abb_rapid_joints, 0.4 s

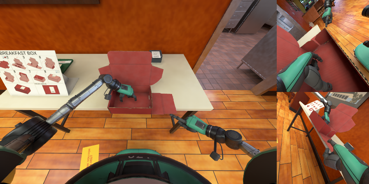R joints -49 57 9 117 120 -21 -90, 292 -264 777, 26 23 -94, 63 70 34, 0, tips 26 84 88, 27 143 97, 5 41 64, -10 38 59, -21 38 54. L joints 36 32 -45 90 73 -69 -53, 453 66 816, 0 0 -100, -7 100 0, 54, tips 15 1 124, 15 -94 125, 6 -44 74, -10 -41 66, -21 -39 60. Torso joints 299. Base. Head 0 48. Camera 107 -1 1347, 62 0 -79, 0 -100 0
T_ROB_R: MoveAbsJ [-49.4,57.3,8.6,117.1,119.7,-21.4,-90.4], vmax, fine, tool0;
T_ROB_R: g_MoveTo 0.0;
T_ROB_R: Set_thumb [26.2,83.7,87.7];
T_ROB_R: Set_index [27.0,142.9,97.2];
T_ROB_R: Set_middle [5.2,40.7,63.9];
T_ROB_R: Set_ring [-9.5,37.6,58.6];
T_ROB_R: Set_little [-20.8,37.7,54.4];
T_ROB_L: MoveAbsJ [36.3,31.6,-45.3,90.0,72.7,-69.2,-53.0], vmax, fine, tool0;
T_ROB_L: g_MoveTo 54.5;
T_ROB_L: Set_thumb [15.4,0.8,124.4];
T_ROB_L: Set_index [15.3,-93.8,125.4];
T_ROB_L: Set_middle [6.3,-43.5,74.3];
T_ROB_L: Set_ring [-9.7,-40.5,65.7];
T_ROB_L: Set_little [-21.3,-39.3,59.7];
Set_torso [298.8];
Set_base [0.0,0.0,0.0];
Set_head [0.1,47.9];

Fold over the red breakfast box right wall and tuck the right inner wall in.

T_ROB_R: MoveAbsJ [-49.3,37.0,13.4,110.5,126.1,-33.8,-105.9], vmax, fine, tool0;
T_ROB_R: Set_thumb [26.2,83.8,87.5];
T_ROB_R: Set_index [27.4,142.9,97.2];
T_ROB_R: Set_middle [5.3,40.0,64.5];
T_ROB_R: Set_ring [-9.7,37.7,58.2];
T_ROB_R: Set_little [-20.4,37.6,54.6];
T_ROB_L: MoveAbsJ [34.8,31.5,-45.0,88.3,73.9,-67.8,-55.3], vmax, fine, tool0;
T_ROB_L: g_MoveTo 39.2;
T_ROB_L: Set_thumb [22.2,-4.4,124.9];
T_ROB_L: Set_index [15.8,-91.5,125.5];
T_ROB_L: Set_middle [6.3,-43.5,74.5];
T_ROB_L: Set_ring [-9.8,-40.5,65.8];
T_ROB_L: Set_little [-20.8,-39.4,59.2];
Set_base [0.1,0.0,0.0];
